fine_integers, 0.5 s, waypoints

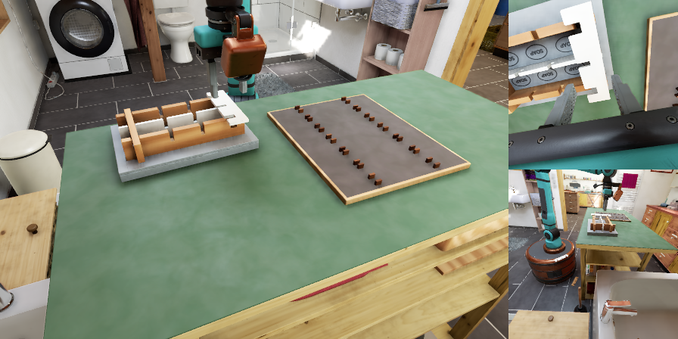R 645 28 981, 0 -1 -100, -45 89 0, 52. Base. Camera 1261 112 1253, -79 -4 -62, -5 100 0
64483,2795,98071,7294,-30530,80,5178,0,0,0

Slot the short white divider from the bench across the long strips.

63475,4917,98022,7364,-30525,9112,2578,0,5,0
